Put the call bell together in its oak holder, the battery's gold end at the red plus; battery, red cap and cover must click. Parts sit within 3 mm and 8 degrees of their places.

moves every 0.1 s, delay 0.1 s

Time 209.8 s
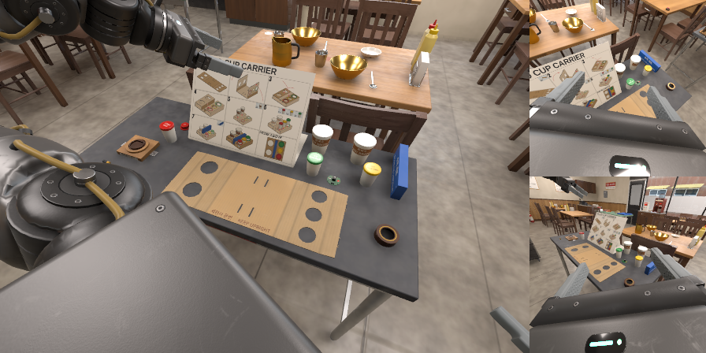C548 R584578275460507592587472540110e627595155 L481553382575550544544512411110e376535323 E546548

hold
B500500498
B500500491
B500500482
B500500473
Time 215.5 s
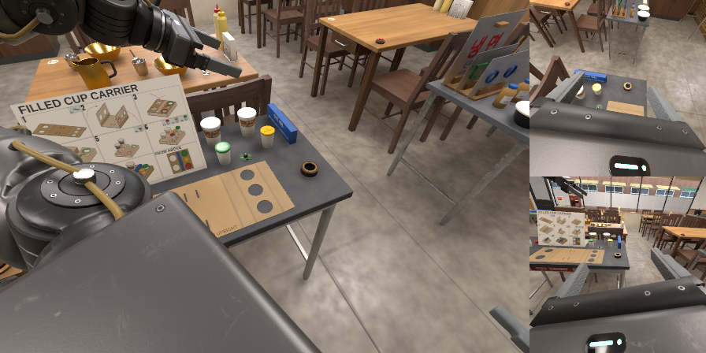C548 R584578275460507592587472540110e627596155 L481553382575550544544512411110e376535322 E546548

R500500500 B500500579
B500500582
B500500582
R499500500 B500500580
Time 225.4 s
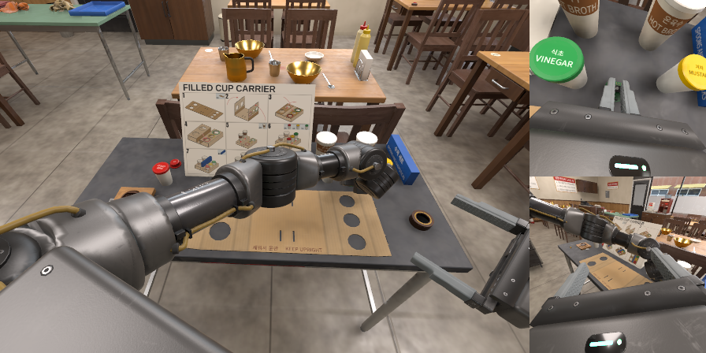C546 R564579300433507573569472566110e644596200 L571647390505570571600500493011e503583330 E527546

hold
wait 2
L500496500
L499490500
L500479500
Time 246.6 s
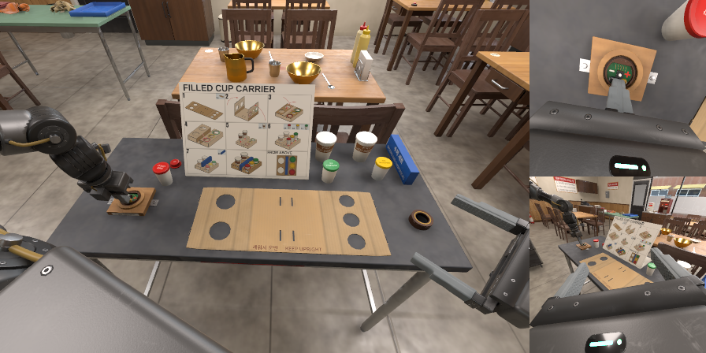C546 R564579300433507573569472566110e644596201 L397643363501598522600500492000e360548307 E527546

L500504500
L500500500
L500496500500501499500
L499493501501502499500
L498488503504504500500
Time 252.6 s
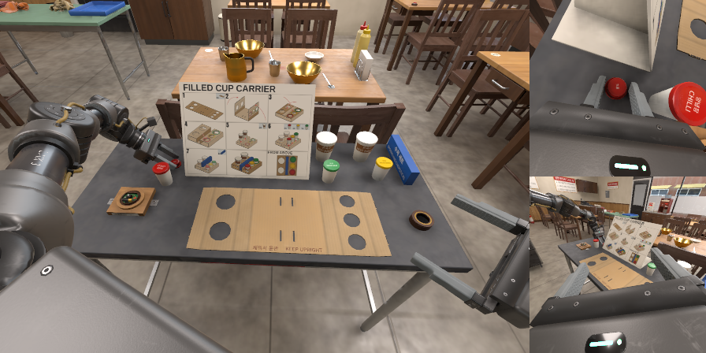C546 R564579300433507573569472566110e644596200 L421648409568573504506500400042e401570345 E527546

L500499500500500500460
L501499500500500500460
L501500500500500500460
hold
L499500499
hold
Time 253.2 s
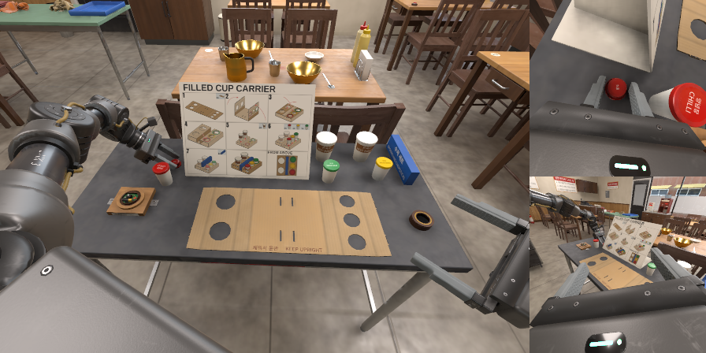C546 R564579300433507573569472566110e644596200 L422648409568573504506500400042e401570345 E527546

L500499500500500500461
hold
hold
L500500500
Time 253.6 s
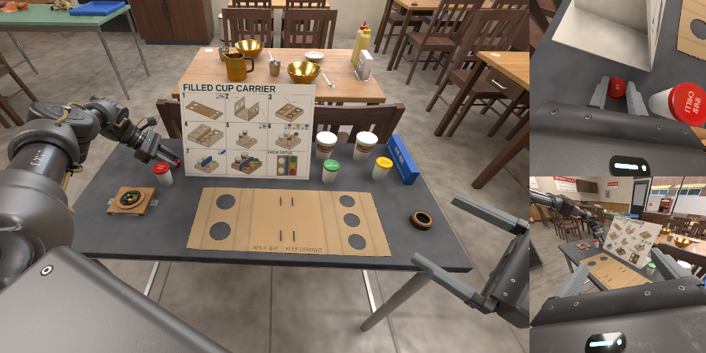C546 R564579300433507573569472566110e644596200 L421647409568573504506500400031e401570345 E527546

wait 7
L501500500
hold
hold
hold
L499497500
L497493500500499500500
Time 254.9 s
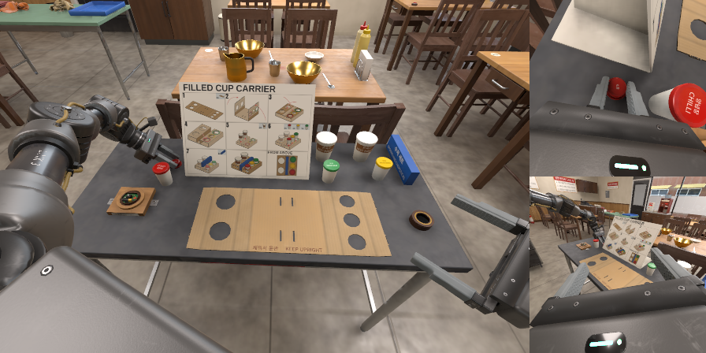C546 R564579300433507573569472566110e644596200 L422648409568573504506500400031e401570345 E527546

L491487502500496500500
L483482502500492500500
L472479500500488500500
L465478496500484500500
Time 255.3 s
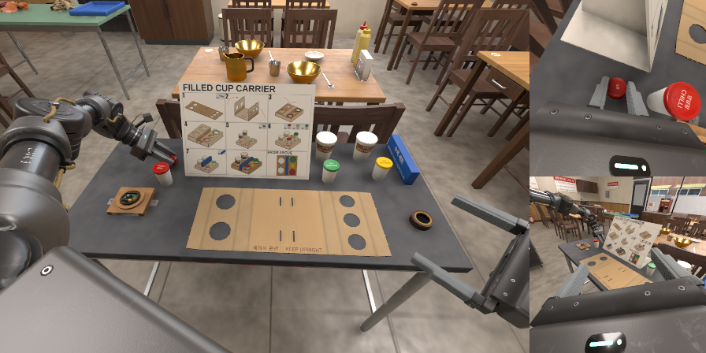C546 R564579300432507573569472566110e644596200 L417642410568573510514500401031e394565341 E527546

L461480487499482500500
L462482479500482500500
L465485471500482500500
L469487465500481500500
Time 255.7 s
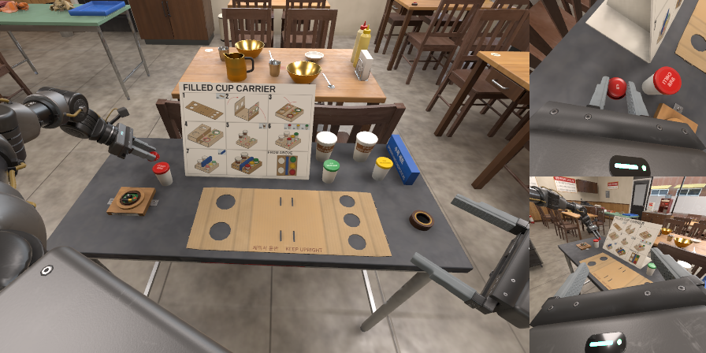C546 R564579300432507573569472566110e645596200 L404636405564573523534500406031e378561329 E527546

L475490460501481499500
L482493456501481499500
L490497453500481499500e473477443
L497501453500481499500
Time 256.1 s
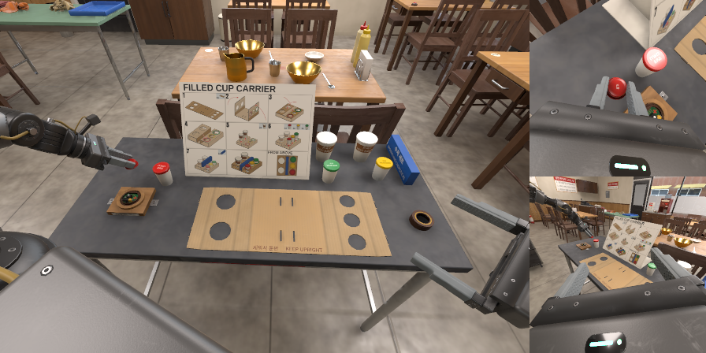C546 R564579300432507573569472566110e645596200 L393632391555573539558501418031e359551304 E527546

L507506457500482499500
L512510460500484499500
L515511470500489499500
L513511480500493500500
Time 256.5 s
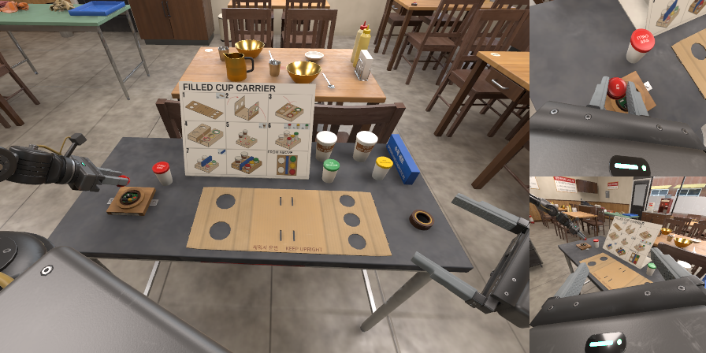C546 R564578300432507573569472566110e645596201 L395634371543573553578500437031e353544285 E527546

L509509490499497500500
L504507496
hold
hold
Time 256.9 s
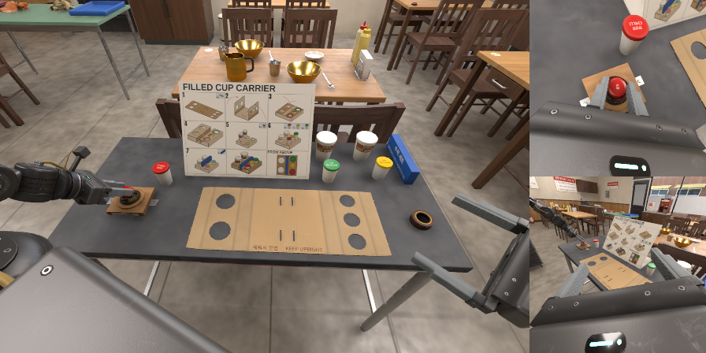C546 R564578300433507573569472566110e645596201 L398636368541573555580500441031e352545284 E527546

hold
hold
L501500501
hold
hold
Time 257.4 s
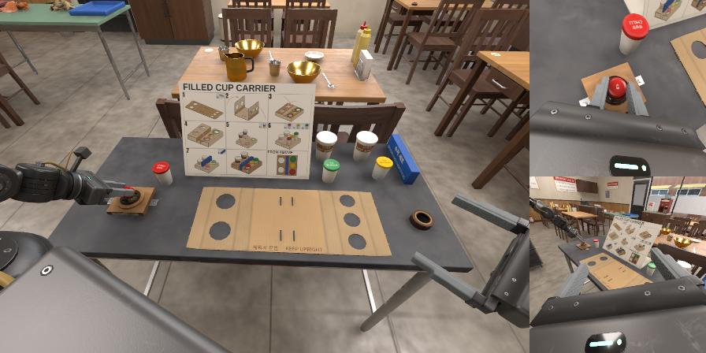C546 R564578300433507573569472566110e645596201 L399637368541573555580500440031e353545285 E527546

hold
L500500499
L500501499
L500502499
L500503499
L500504499
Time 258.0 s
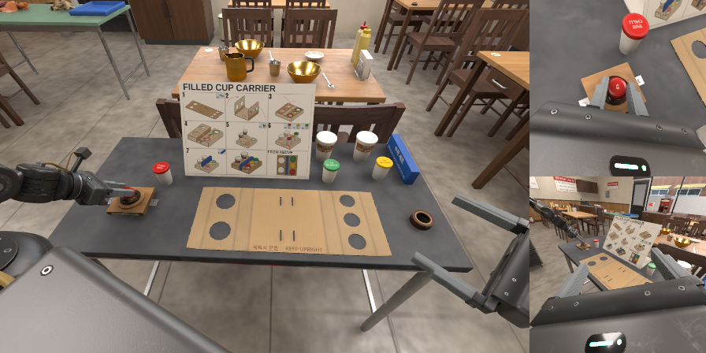C546 R564578300433507573569472566110e645596201 L399637368541573555580500440031e353545285 E527546

L500504500
L501503500
hold
L500502499
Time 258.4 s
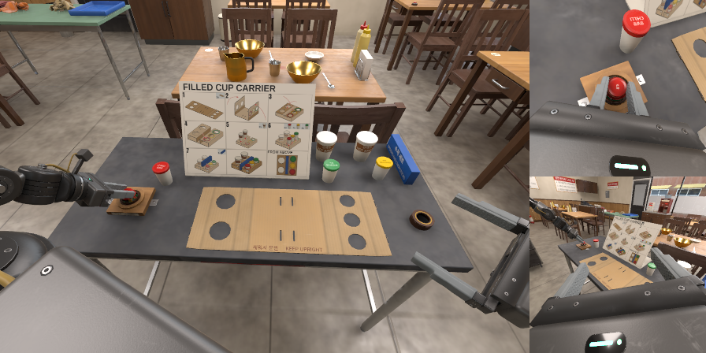C546 R564578300433507573569472566110e645596201 L399639368541573555580500440031e353545286 E527546

hold
L500501500
hold
L499502500
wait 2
L499504500
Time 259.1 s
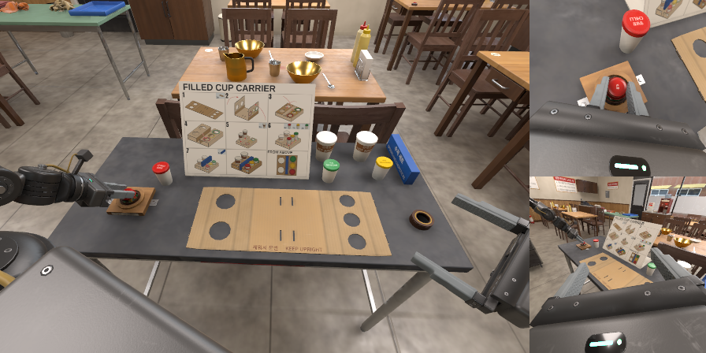C546 R564578300433507573569472566110e644596201 L398639368541573555580500440031e353545286 E527546

L499505500
L499507499
L499508499
L500509500
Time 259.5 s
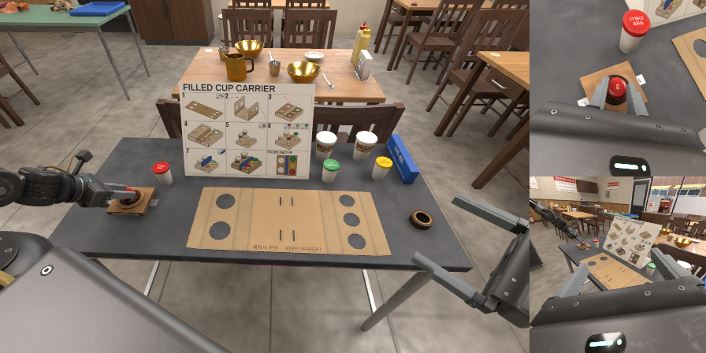C546 R564578300433507573569472566110e644596201 L398639368541572555580500440031e353545287 E527546

L500509500
L500509500
hold
L500508500
L500507500
L500505500
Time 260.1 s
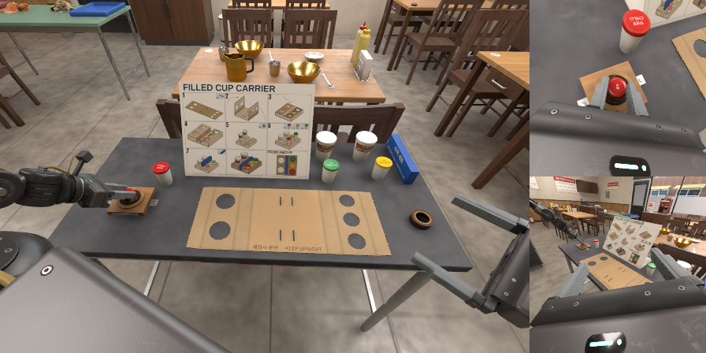C546 R564578300433507573569472566110e644596201 L398639368541572556580500440031e353546287 E527546

L500503500
L500502500
hold
hold
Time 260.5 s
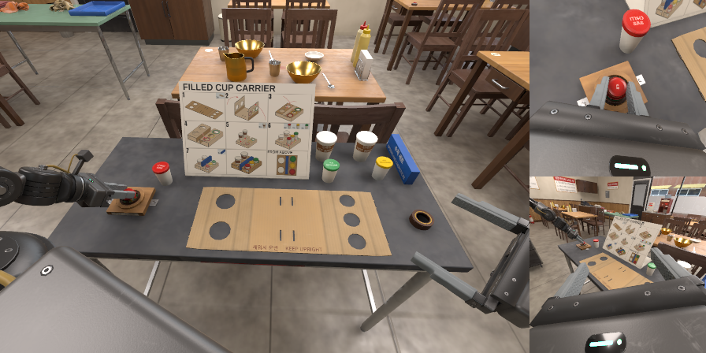C546 R564578300433507573569472566110e645596201 L399639368541573555580500440031e353545286 E527546

L499501499
L499500499500500500512
hold
hold
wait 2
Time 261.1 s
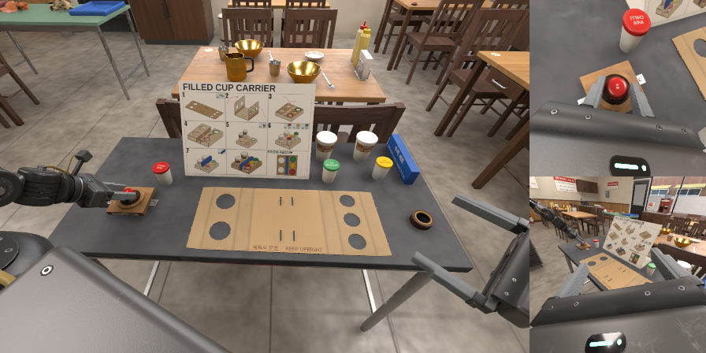C546 R564578300433507573569472566110e645596201 L398639367541573555580500440043e353545286 E527546

L500496500
L502492500
L508485499
L517481498499501501500e498497493
L531478498499503501500e499501497
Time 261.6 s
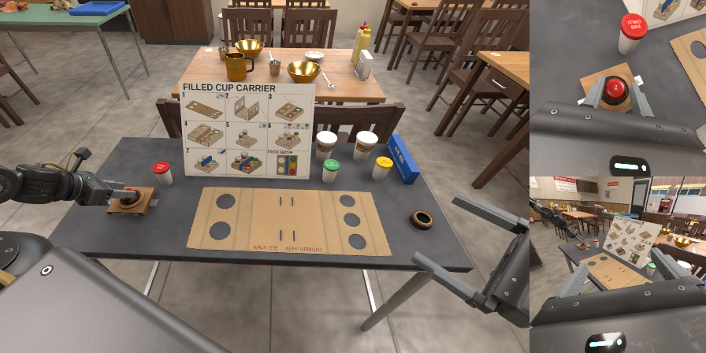C546 R564578300433507573569472566110e645596201 L400636367541573555580500440043e353544285 E527546

L543479498499504501500e501502506
L552484496499504501500
L556488496499504501500
L557493495498504501500
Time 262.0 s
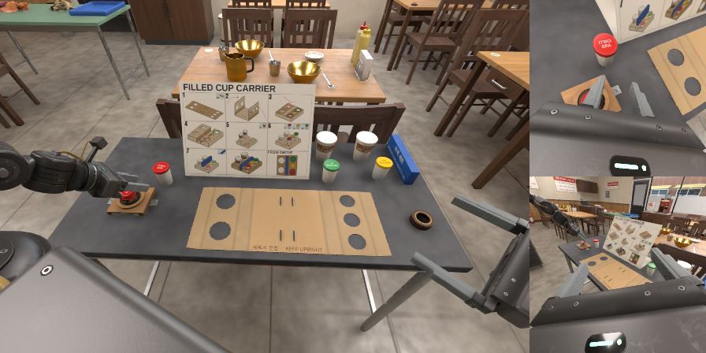C546 R564579300433507573569472566110e645596201 L415628366542574552578500437043e353545286 E527546

L557494495498504501500
L558495495498504502500
L558496495498505502500
L560497495498505502500
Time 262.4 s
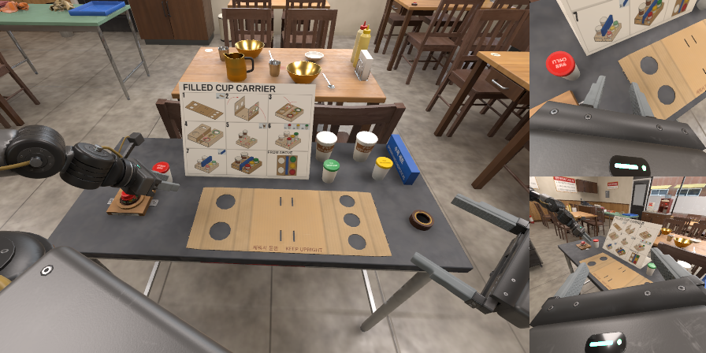C546 R564579300433507573569472566110e645596201 L438625364543576548574500433043e358550300 E527546

L560498495498504502537
L560498495498504501500
L559498495499504501500e545513554
L559498495500504500500
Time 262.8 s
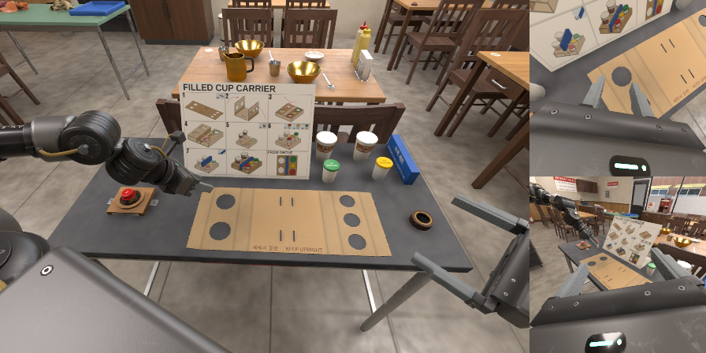C546 R564579300433507574569472566110e645596200 L462625362545578543570500428051e370558321 E527546

L560498495501505500500
L560499495500505500500
L559499495500504500500
L558500495501504499500
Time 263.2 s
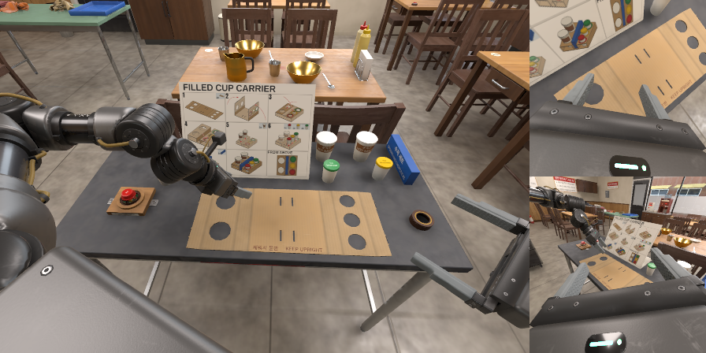C546 R564579300433507574569472566110e645596201 L485624361547578541565500424080e391562340 E527546

L558501494501504499500
L559501494501504498500
L558500494501504498500e557503517
L557500495502504498500e554503513
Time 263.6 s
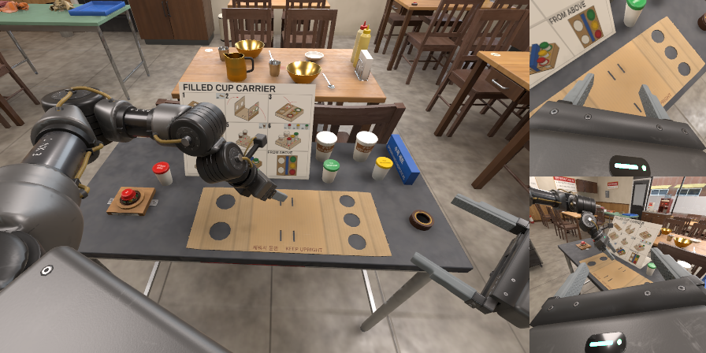C546 R564579300433507574569472566110e645596201 L509624359551577539561500421080e415565352 E527546

L558500495502504498500e553506510
L558502494502504497500e551510505
L558502494502504497500e549509502
L557502495502504497500
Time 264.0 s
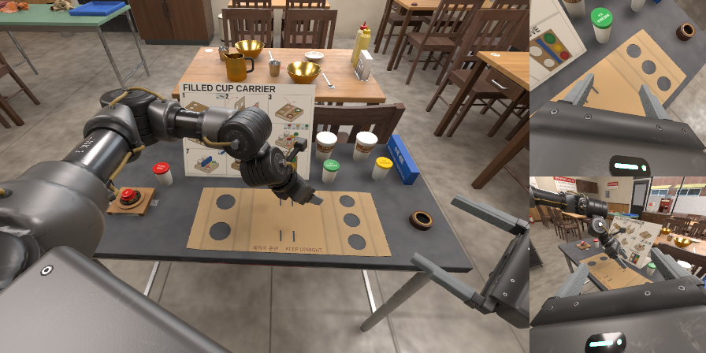C546 R564579300433507573569472566110e644596200 L532625357555575537556500417080e437567356 E527546

L557502495502504497500
L558503495501504497500
L558504495501505498500
L558504495501505498500
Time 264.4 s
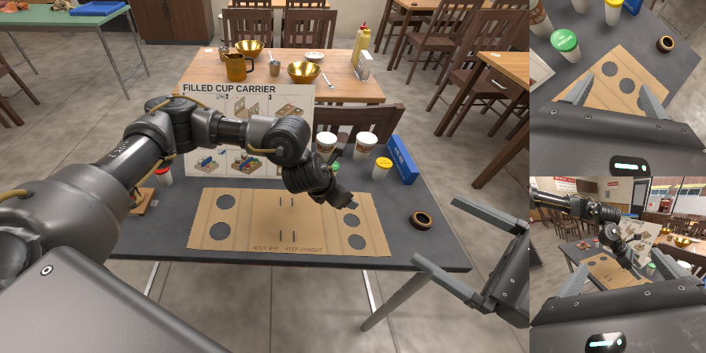C546 R564579300433507573569472566110e644596200 L558626354560572535551500414080e461572354 E527546

L557505495501504498500
L557506495501504498500
L556507495501504499500
L557508496501504499500
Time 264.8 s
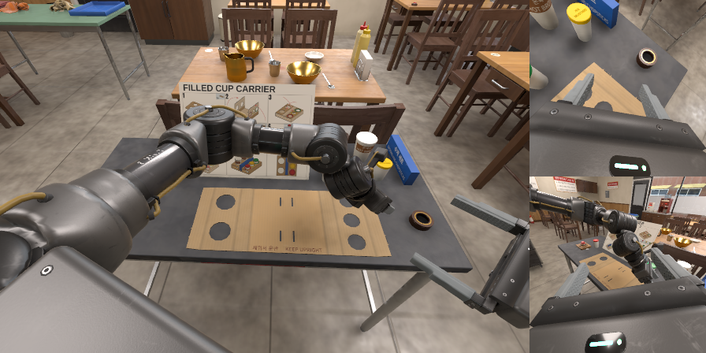C546 R564579300433507574569472566110e644596200 L579628352563571533546500411080e475574350 E527546

L556510496501504499500
L553514496501504499500
L547518496500503499500
L537519497
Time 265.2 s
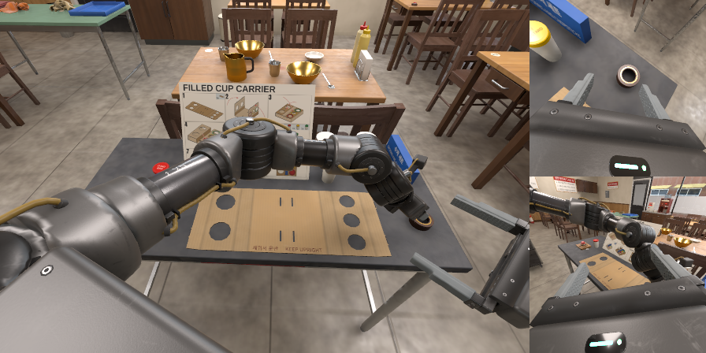C546 R564579300433507574570472566110e644596200 L602633351565570530541500409080e494575340 E527546

L526518499
L514513500
L505508501
L500504501
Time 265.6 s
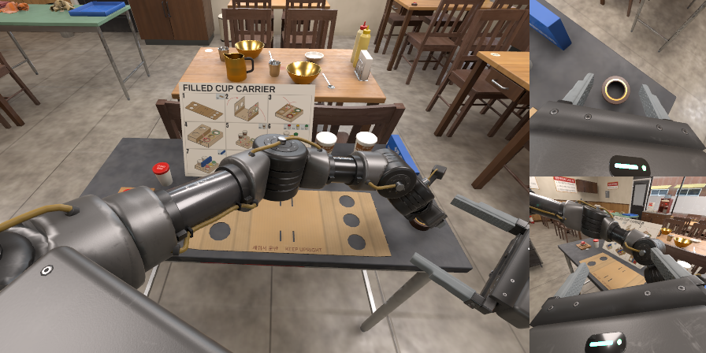C546 R564579300433507573569472566110e644596200 L613639349566570529540500408080e506578330 E527546

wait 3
L500500500
hold
L500501500500501500488
L500503500
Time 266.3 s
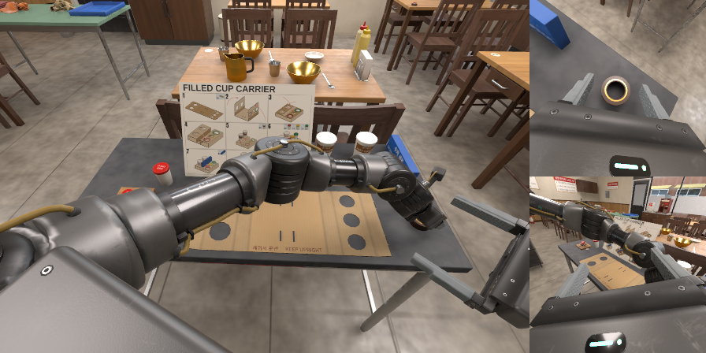C546 R564579300433507573569472566110e644596200 L614640350566570529540500408080e506578330 E527546

L500506500500500500500
L500509500
L500511500
L501511500
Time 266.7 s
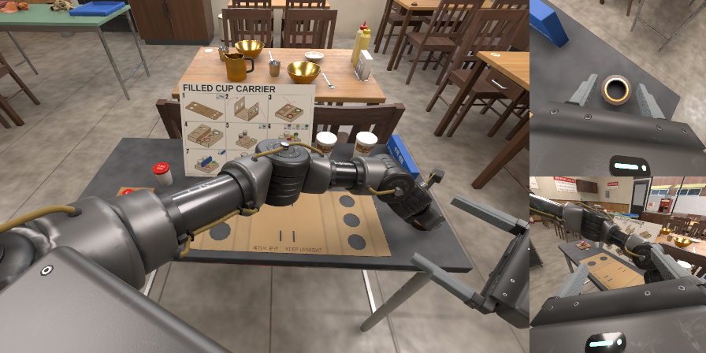C546 R564579300433507573569472566110e644596200 L614643350566570528540500408068e506579329 E527546

L500510500
L500507500
hold
hold
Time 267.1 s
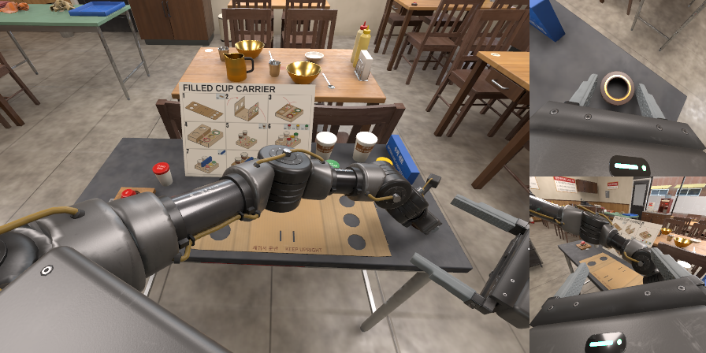C546 R564579300433507573569472566110e644596200 L614647350566570528540500408068e507582327 E527546

hold
L499500500500500500460
L499500500500500500460
L500500500500500500460
L500500500500500500490
